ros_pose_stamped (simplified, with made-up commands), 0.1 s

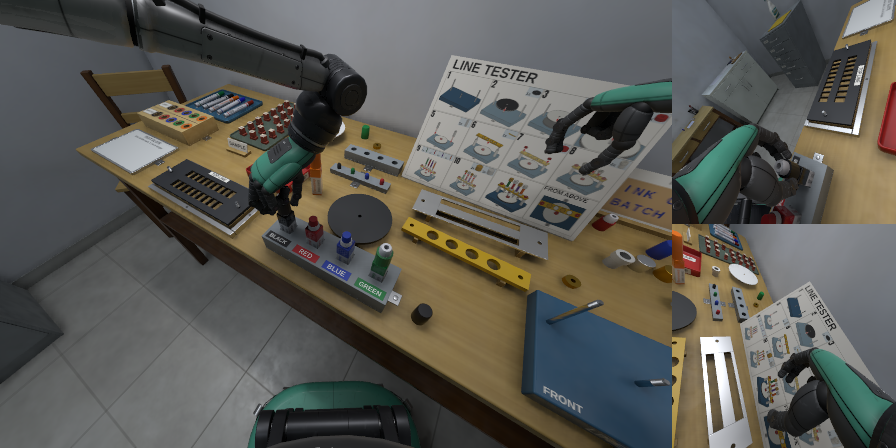R 491 -423 200, 0 0 -100, 98 20 0, 47, tips 15 16 125, 24 77 125, 6 78 125, -9 41 66, -21 39 60. L 469 89 120, -1 0 -100, 31 -95 0, 28, tips 15 -26 125, 23 -68 126, 6 -69 126, -10 -40 66, -22 -39 60. Base. Camera 167 -3 427, 63 -2 -78, -3 -100 1
right_pose: {position: {x: 0.4914, y: -0.4227, z: 0.2004}, orientation: {x: -0.632, y: -0.775, z: 0.000, w: 0.002}}
right_gripper: {position: 0.0469}
right_thumb: {thumb_x: 0.0147, thumb_y: 0.0157, thumb_z: 0.1247}
right_index: {index_x: 0.0242, index_y: 0.0773, index_z: 0.1254}
right_middle: {middle_x: 0.0064, middle_y: 0.0778, middle_z: 0.1255}
right_ring: {ring_x: -0.0094, ring_y: 0.0406, ring_z: 0.0664}
right_little: {little_x: -0.0212, little_y: 0.0388, little_z: 0.0597}
left_pose: {position: {x: 0.4690, y: 0.0885, z: 0.1197}, orientation: {x: -0.988, y: -0.157, z: 0.002, w: 0.002}}
left_gripper: {position: 0.0281}
left_thumb: {thumb_x: 0.0150, thumb_y: -0.0257, thumb_z: 0.1249}
left_index: {index_x: 0.0234, index_y: -0.0681, index_z: 0.1257}
left_middle: {middle_x: 0.0061, middle_y: -0.0695, middle_z: 0.1258}
left_ring: {ring_x: -0.0097, ring_y: -0.0402, ring_z: 0.0660}
left_little: {little_x: -0.0215, little_y: -0.0388, little_z: 0.0595}
base: {forward: 0.0000, left: 0.0000, turn_left: 0.000}

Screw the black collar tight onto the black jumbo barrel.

right_pose: {position: {x: 0.4915, y: -0.4226, z: 0.2004}, orientation: {x: -0.632, y: -0.775, z: 0.000, w: 0.002}}
right_gripper: {position: 0.0467}
right_thumb: {thumb_x: 0.0148, thumb_y: 0.0153, thumb_z: 0.1248}
right_index: {index_x: 0.0243, index_y: 0.0773, index_z: 0.1254}
right_middle: {middle_x: 0.0064, middle_y: 0.0772, middle_z: 0.1254}
right_ring: {ring_x: -0.0095, ring_y: 0.0406, ring_z: 0.0665}
right_little: {little_x: -0.0210, little_y: 0.0388, little_z: 0.0598}
left_pose: {position: {x: 0.4697, y: 0.0881, z: 0.1184}, orientation: {x: -0.988, y: -0.157, z: 0.002, w: 0.001}}
left_gripper: {position: 0.0085}
left_thumb: {thumb_x: 0.0150, thumb_y: -0.0317, thumb_z: 0.1249}
left_index: {index_x: 0.0234, index_y: -0.0621, index_z: 0.1257}
left_middle: {middle_x: 0.0061, middle_y: -0.0635, middle_z: 0.1258}
left_ring: {ring_x: -0.0098, ring_y: -0.0395, ring_z: 0.0655}
left_little: {little_x: -0.0213, little_y: -0.0385, little_z: 0.0587}
